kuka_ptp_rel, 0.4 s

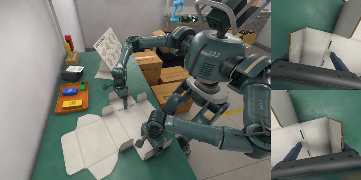R joints 83 35 -94 85 -92 78 -130, 514 -152 21, 0 9 -100, 2 -100 -9, 101. L joints 80 36 -90 86 -95 81 -128, 511 157 21, -1 -8 -100, 2 -100 8, 102. Torso joints 334. Base. Camera 736 382 632, -38 -64 -66, -87 49 3

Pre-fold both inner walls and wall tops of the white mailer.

R: PTP_REL {A1 1.65, A2 1.13, A3 2.45, A4 1.09, A5 3.08, A6 1.34, A7 -0.67}
R: GRIP(99.8)
L: PTP_REL {A1 1.55, A2 1.15, A3 2.53, A4 1.19, A5 3.21, A6 1.16, A7 -0.29}
L: GRIP(100.5)
